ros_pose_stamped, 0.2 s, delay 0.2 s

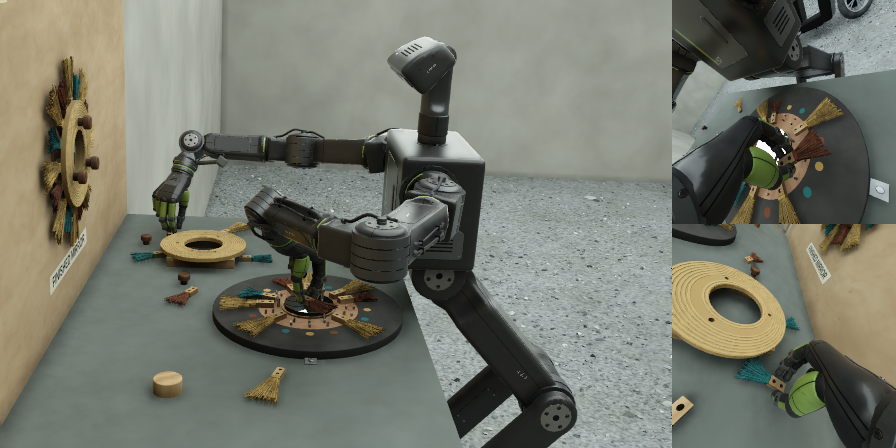R 605 -357 871, 0 1 -100, 45 90 1, 19, tips 15 29 124, 24 64 125, 7 64 125, -10 40 66, -21 39 60. L 283 208 927, 0 0 -100, 70 72 0, 11, tips 15 -34 124, 24 -60 125, 6 -60 125, -10 -43 56, -22 -42 51. Base. Camera 357 1741 1580, -8 -95 -31, -100 6 6
right_pose: {position: {x: 0.6050, y: -0.3566, z: 0.8706}, orientation: {x: -0.229, y: -0.973, z: -0.004, w: 0.000}}
right_gripper: {position: 0.0195}
right_thumb: {thumb_x: 0.0147, thumb_y: 0.0294, thumb_z: 0.1240}
right_index: {index_x: 0.0239, index_y: 0.0639, index_z: 0.1251}
right_middle: {middle_x: 0.0069, middle_y: 0.0640, middle_z: 0.1251}
right_ring: {ring_x: -0.0098, ring_y: 0.0402, ring_z: 0.0658}
right_little: {little_x: -0.0214, little_y: 0.0389, little_z: 0.0596}
left_pose: {position: {x: 0.2825, y: 0.2078, z: 0.9271}, orientation: {x: 0.375, y: 0.927, z: 0.001, w: 0.001}}
left_gripper: {position: 0.0110}
left_thumb: {thumb_x: 0.0150, thumb_y: -0.0341, thumb_z: 0.1242}
left_index: {index_x: 0.0238, index_y: -0.0602, index_z: 0.1249}
left_middle: {middle_x: 0.0059, middle_y: -0.0601, middle_z: 0.1253}
left_ring: {ring_x: -0.0100, ring_y: -0.0434, ring_z: 0.0557}
left_little: {little_x: -0.0219, little_y: -0.0418, little_z: 0.0507}
base: {forward: 0.0000, left: 0.0000, turn_left: 0.000}

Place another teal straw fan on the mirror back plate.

right_pose: {position: {x: 0.6052, y: -0.3562, z: 0.8692}, orientation: {x: -0.230, y: -0.973, z: -0.004, w: 0.001}}
right_gripper: {position: 0.0197}
right_thumb: {thumb_x: 0.0146, thumb_y: 0.0295, thumb_z: 0.1240}
right_index: {index_x: 0.0234, index_y: 0.0639, index_z: 0.1251}
right_middle: {middle_x: 0.0069, middle_y: 0.0635, middle_z: 0.1250}
right_ring: {ring_x: -0.0099, ring_y: 0.0404, ring_z: 0.0659}
right_little: {little_x: -0.0212, little_y: 0.0389, little_z: 0.0596}
left_pose: {position: {x: 0.2405, y: 0.1961, z: 0.9128}, orientation: {x: 0.545, y: 0.838, z: -0.001, w: -0.001}}
left_gripper: {position: 0.0000}
left_thumb: {thumb_x: 0.0169, thumb_y: -0.0503, thumb_z: 0.1187}
left_index: {index_x: 0.0226, index_y: -0.0528, index_z: 0.1223}
left_middle: {middle_x: 0.0055, middle_y: -0.0528, middle_z: 0.1223}
left_ring: {ring_x: -0.0103, ring_y: -0.0428, ring_z: 0.0557}
left_little: {little_x: -0.0214, little_y: -0.0413, little_z: 0.0511}
base: {forward: 0.0000, left: 0.0001, turn_left: 0.000}
